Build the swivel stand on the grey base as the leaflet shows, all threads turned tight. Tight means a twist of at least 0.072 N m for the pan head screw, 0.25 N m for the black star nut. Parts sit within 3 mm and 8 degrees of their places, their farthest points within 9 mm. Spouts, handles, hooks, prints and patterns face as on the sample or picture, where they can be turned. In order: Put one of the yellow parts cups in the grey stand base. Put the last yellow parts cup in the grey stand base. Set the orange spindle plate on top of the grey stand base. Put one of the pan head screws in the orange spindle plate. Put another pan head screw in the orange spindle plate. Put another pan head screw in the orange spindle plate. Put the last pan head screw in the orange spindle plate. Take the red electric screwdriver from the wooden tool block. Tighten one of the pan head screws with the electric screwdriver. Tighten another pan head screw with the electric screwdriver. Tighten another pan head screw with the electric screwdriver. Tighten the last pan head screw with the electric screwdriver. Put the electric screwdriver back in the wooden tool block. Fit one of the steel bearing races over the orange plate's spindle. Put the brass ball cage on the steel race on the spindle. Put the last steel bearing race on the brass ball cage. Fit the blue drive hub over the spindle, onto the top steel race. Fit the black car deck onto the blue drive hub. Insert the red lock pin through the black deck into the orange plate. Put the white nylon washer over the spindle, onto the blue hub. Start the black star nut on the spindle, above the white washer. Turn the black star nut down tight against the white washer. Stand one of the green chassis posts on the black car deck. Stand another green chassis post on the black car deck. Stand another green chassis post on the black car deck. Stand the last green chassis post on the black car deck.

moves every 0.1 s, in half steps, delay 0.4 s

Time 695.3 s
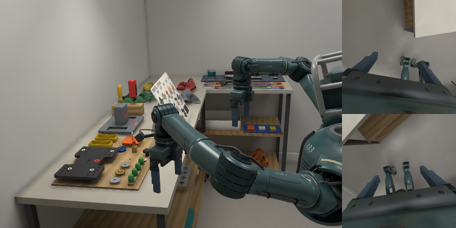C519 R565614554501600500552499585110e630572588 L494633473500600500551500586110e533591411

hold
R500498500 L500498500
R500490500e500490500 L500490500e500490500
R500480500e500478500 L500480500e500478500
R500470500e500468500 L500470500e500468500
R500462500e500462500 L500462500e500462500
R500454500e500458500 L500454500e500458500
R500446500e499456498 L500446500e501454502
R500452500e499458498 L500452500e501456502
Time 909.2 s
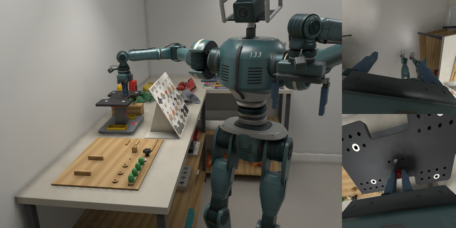C519 R431623696499600500516500599015e506566701 L584574461500600500418500557110e649532496

hold
hold
hold
hold
R500486500e500504500
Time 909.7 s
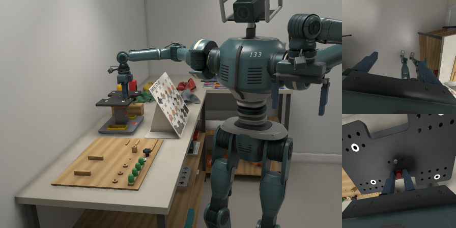C519 R431624696499600500516500599025e506566701 L584574461500600500417500557110e649532496

R501472496500500500513
R508464479
R513466456
R521480428
R527498406
R530508396
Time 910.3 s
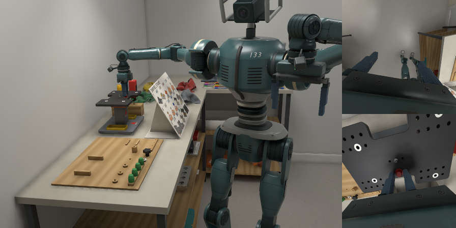C519 R431621696499600500516500599025e506567701 L584574461500600500417500557110e649532496

R531512394e488506495
R532514396e481506493
R530516396e474506489
R529522399e466504486
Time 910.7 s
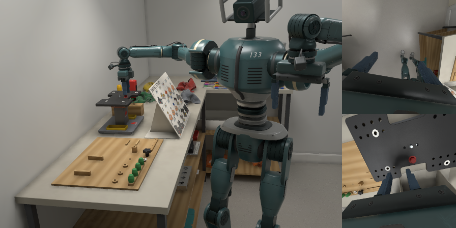C519 R435616684499600500516500599038e508565702 L584574461500600500417500557110e649532496

R529528399e459500482
R529534401500500500500e453500477
R530540402e447502473
R526542404e440502464
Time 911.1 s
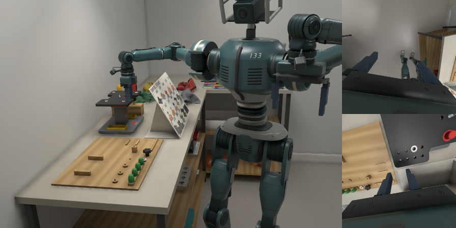C519 R442619658499600500516500599038e504566701 L585574461500600500417500556110e649533496

R526544404e434500456
R527544406e431496448
R529544405e430500438
R528544403
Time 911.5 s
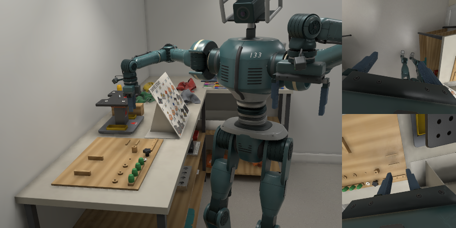C519 R448627636499600500516500599038e494566696 L584574461500600500418500557110e649532496

R528544403
R529544405
R528544403
R528544403
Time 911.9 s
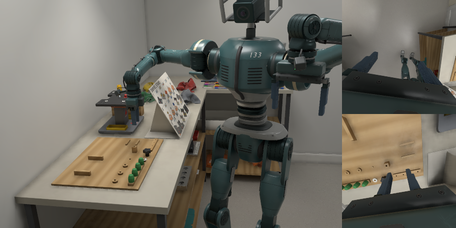C519 R454636615500600500516500599038e478566685 L584574461500600500417500557110e649532496

R526544410
R518548438
R511552467e486512448
R505544488
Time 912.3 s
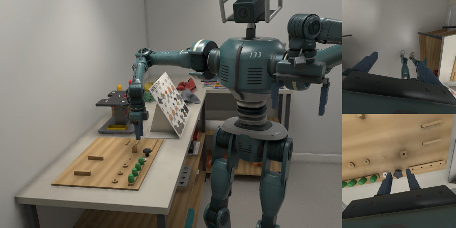C519 R460646594500600500516500599038e463567665 L584574461500600500417500557110e649532496

R501530496
R498516501
hold
hold
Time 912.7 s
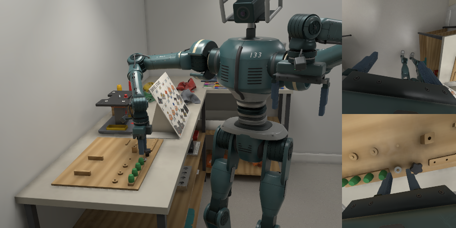C519 R464657580500600500516500599038e456570647 L584574461500600500418500557110e649532496

hold
hold
R502510499499500498494
R504518499
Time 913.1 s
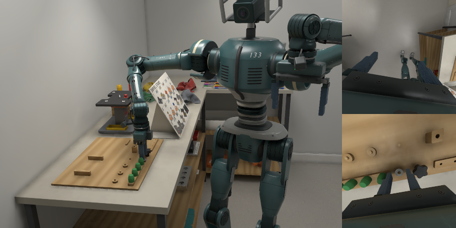C519 R464661580500600500516500599038e456571645 L584574461500600500418500557110e649532496

R502518499
R500512500
hold
hold
R500500500498500501476
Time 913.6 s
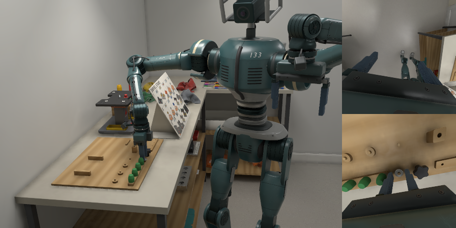C519 R465662580501600500516500599032e456572645 L584574461500600500418500557110e649532496

hold
hold
hold
hold
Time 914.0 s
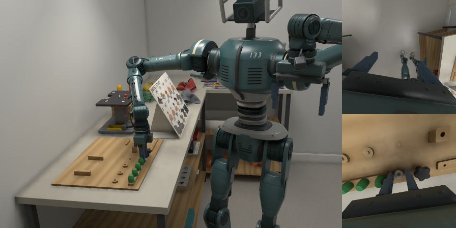C519 R465664580501600500516500599032e456572644 L584574461500600500418500557110e649532496

hold
R500492500
R501482502
R497458509
R490438522
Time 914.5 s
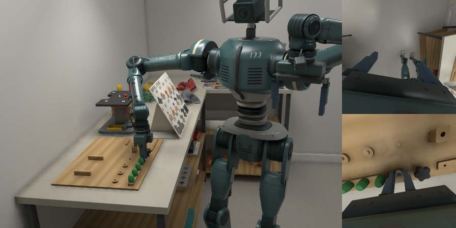C519 R465664580501600499516501599023e456572645 L584574461500600500418500557110e649532496

R482438550502500499500
R473448574
R469454587
R468456590
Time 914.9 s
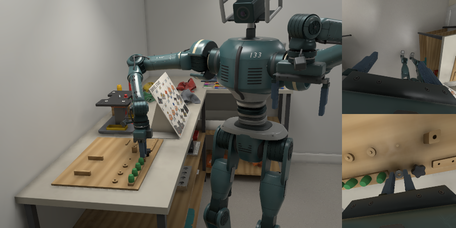C519 R464658581500600499516501599023e456571648 L584574461500600501417500557110e649532496

R467458588
R467456588
R467456588e565500572
R468458590e564506564
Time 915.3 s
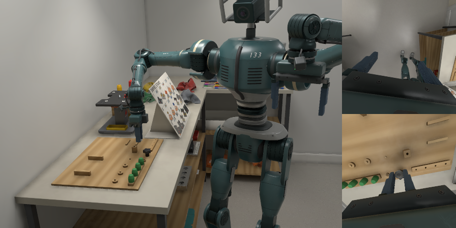C519 R458646597500600499516501599023e463567665 L584574461500600501418500557110e649532496

R467458588e561506554
R467456588
R467456588
R467458588
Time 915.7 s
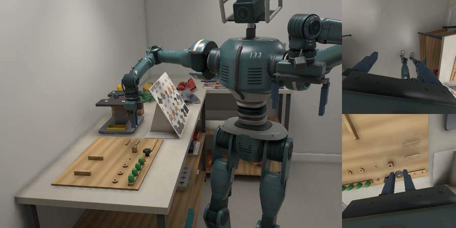C519 R451637616500600499516501599023e477566683 L584574461500600501417500557110e649532496

R467462588
R466464591e538504521
R464470593500500500500e533506517
R465478595e525500513
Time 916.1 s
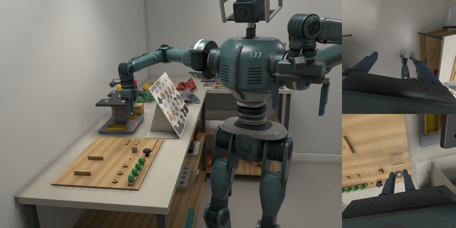C519 R444627636500600499516501599023e490566693 L584574461500600500417500557110e649532496

R465486595e519500509
R465490595
R463492596
R464494597
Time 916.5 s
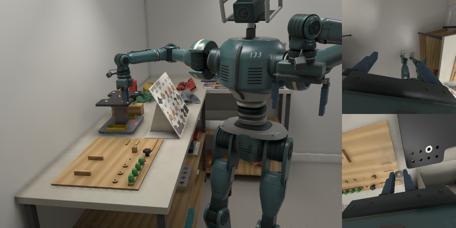C519 R437620656500600499516501599022e498567698 L585574461500600500417500556110e649532496

R463492596500500500500
R466494591
R472500576
R478506555
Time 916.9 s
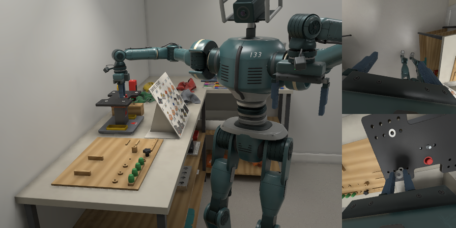C519 R429618677500600499516501599022e501566699 L584574461500600500418500557110e649532496

R488514527
R496518508e499514498
R497514499e502512499
hold
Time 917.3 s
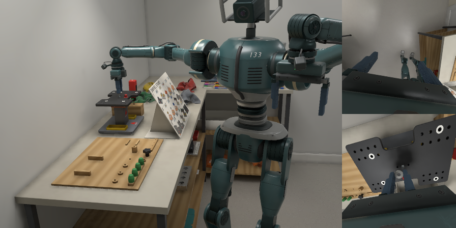C519 R423617695500600499516501599022e498565698 L584574461500600500418500557110e649532496

hold
hold
hold
R502504499
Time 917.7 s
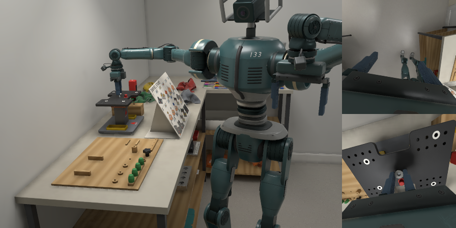C519 R422620697500600499516501599022e497567697 L584574461500600500418500557110e649532496

R502508499
R500510500
R500508500
hold
R500502500
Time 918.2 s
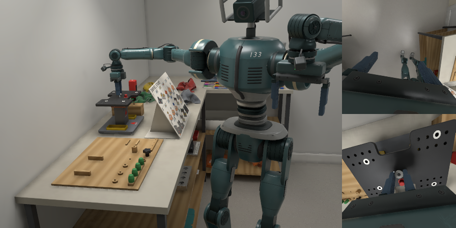C519 R422621697500600499516501599022e497567697 L584574461500600500417500557110e649532496

hold
hold
R500508500
R500516500
hold
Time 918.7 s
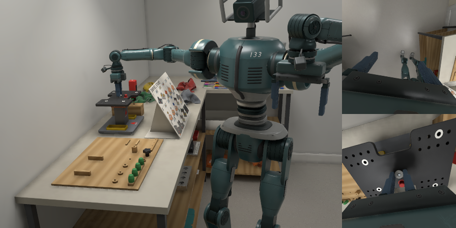C519 R422622697500600499516501599022e497567697 L584574461500600500417500557110e649532496

hold
R500502500
hold
R500502500500502500510
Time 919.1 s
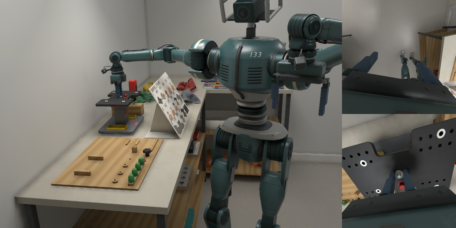C519 R422624697500600499516501599022e497567697 L584574461500600500418500557110e649532496

hold
hold
hold
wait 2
R501494502
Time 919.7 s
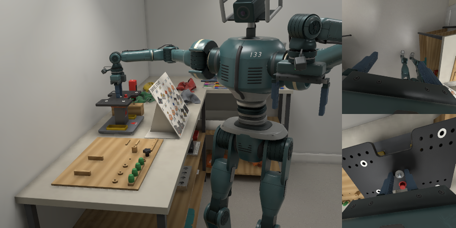C519 R422624697500600499516501599032e497567697 L585574461500600500417500556110e649532496

R501484502500500500520
R503464491500496500500
R509452476500494500500
R523466447500486500500
R536490422500478500500
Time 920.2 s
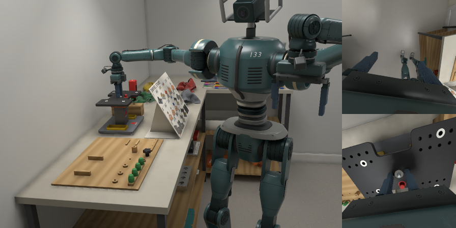C519 R422623697500600499517501599032e497567697 L584574461500600500418500557110e649532496

R540502408500476500500
R541506405500476500500e514508506
R541508405500474500500e505506503
R541510405500474500500e497506499 Le500504500
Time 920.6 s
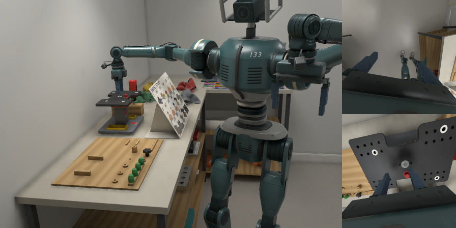C519 R426616689500600499509501600052e499565698 L584574461500600500417500557110e649532496

R541510405499476498500
R541512403499476498500
R541516405500474500500
R539520406498474501500e472504486
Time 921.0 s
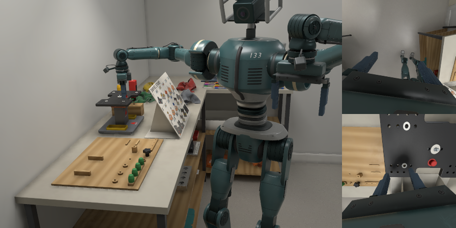C519 R434617669499600500490500599052e502566700 L584574461500600500417500557110e649533496

R538526408497476499500e465506482
R539532410500478500500e460500479
R537542413500478500500e453500471
R536548415500478500500
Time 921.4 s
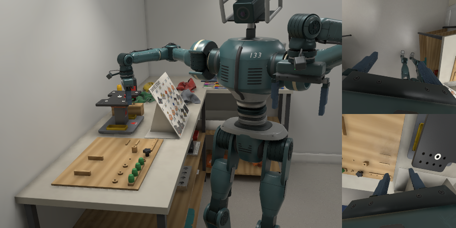C519 R443620648499600500471499596052e499566699 L584574461500600500417500557110e649533496

R535550418497478499500
R535552420497478499500
R535552418500478500500
R535554418500478500500
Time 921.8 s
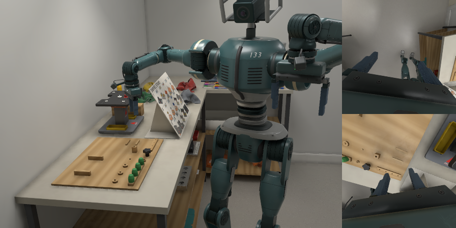C519 R450627631500600500457500590052e490566694 L584574461500600500418500557110e649532496

R535554418498478501500
R534550422498480501500
R530544436500484500500
R521540454500488500500
